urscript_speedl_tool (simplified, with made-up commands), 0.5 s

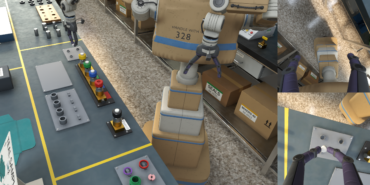R -373 773 1429, 0 100 0, 61 0 -79, 14, tips 0 -15 146, 0 16 146. L 305 635 940, 0 100 0, -99 0 15, 126, tips 0 75 146, 0 -74 147. Base. Camera 828, 2 63 78, 100 -4 0

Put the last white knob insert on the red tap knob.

right: speedl(in_tool([-0.046, 0.217, -0.113, 0.00, 0.00, 0.00]), a=5)
right: rq_move(255)
right: set_thumb([0.000, 0.000, 0.000])
right: set_index([0.000, 0.000, 0.000])
left: speedl(in_tool([0.000, 0.000, 0.000, 0.00, 0.00, 0.00]), a=5)
left: rq_move(0)
left: set_thumb([0.000, 0.000, 0.000])
left: set_index([0.000, 0.000, 0.000])
set_base([0.000, 0.000, 0.000])
